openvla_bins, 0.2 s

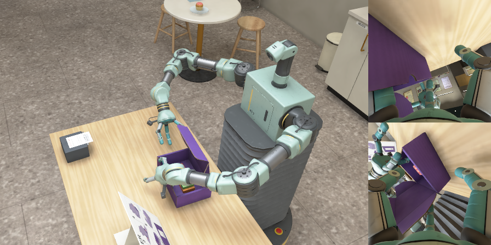R -60 86 1739, 26 95 -16, 73 -8 68, 114, tips 0 -63 147, 56 32 147, -57 36 146. L -117 237 1638, -35 13 93, -87 32 -37, 111, tips 0 64 146, 56 -31 146, -55 -31 147. Base. Camera 2127, 4 -74 -67

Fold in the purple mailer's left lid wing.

124 133 122 128 128 128 198 128 128 128 128 128 128 128 127 128 128 128 128 128 128 128 221 128 128 128 127 128 129 128 128 128 128 128 128
